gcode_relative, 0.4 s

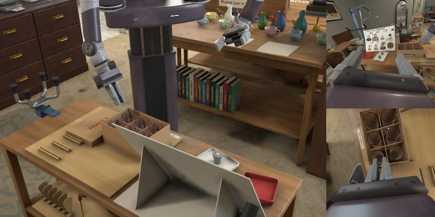R 421 -208 151, 39 32 -86, 60 -80 -2, 13. L 350 252 303, 83 -56 -7, -54 -76 -37, 94. Base. Camera 1659 -227 796, -86 13 -49, 18 98 -5

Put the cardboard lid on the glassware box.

T1 G91 G1 X0.3 Y0.1 Z-0.1
T2 G91 G1 X0.5 Y0.1 Z-0.2
M100 (base) 12.2 13.9 -12.2
